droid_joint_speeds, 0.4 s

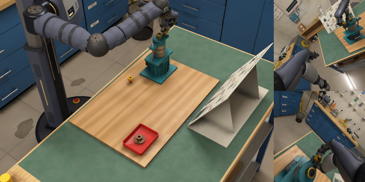R joints 88 20 -73 75 101 -72 -29, 579 17 238, 0 -1 -100, 13 99 -1, 20, tips 16 29 124, 23 63 125, 6 64 124, -10 40 61, -20 39 55. L joints 86 87 -50 130 93 -88 34, 392 328 331, 0 0 -100, -99 17 0, 96, tips 15 12 123, 21 -106 124, 4 -106 125, -13 -107 122, -28 -104 102. Torso joints 725. Base. Camera 908 -1399 1261, -23 68 -70, 96 29 -3

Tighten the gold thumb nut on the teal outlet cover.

[0.22, 0.13, -0.35, 0.67, -1.10, 0.15, 2.49, 0.95, 0.000, 0.007, -0.003, -0.001, -0.008, -0.002, 0.000, -0.006, -0.002, 0.001, 0.002, -0.007, -0.002, 0.001, -0.006, 0.00, 0.00, 0.00, 0.00, 0.00, 0.00, 0.00, 0.00, 0.000, 0.000, 0.000, 0.000, 0.000, 0.000, 0.000, 0.000, 0.000, 0.000, 0.000, 0.000, 0.000, 0.000, 0.000, 0.000, 0.000, 0.000, 0.000]
